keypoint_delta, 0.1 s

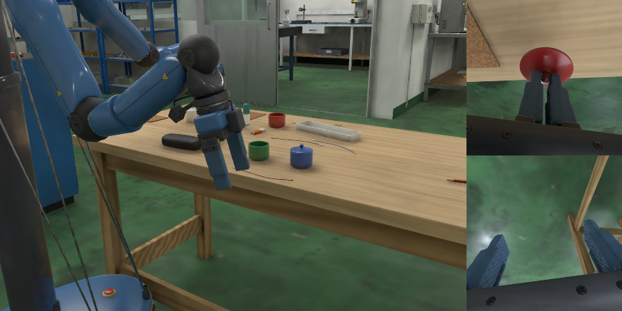R -9 300 804, 25 97 -9, 33 0 94, 94. L -65 363 1998, 30 93 22, -58 0 81, 10. Base. Camera 451, -1 31 95, 100 3 0

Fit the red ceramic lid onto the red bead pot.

R500500500 L527482465510500488497500503 B500500500
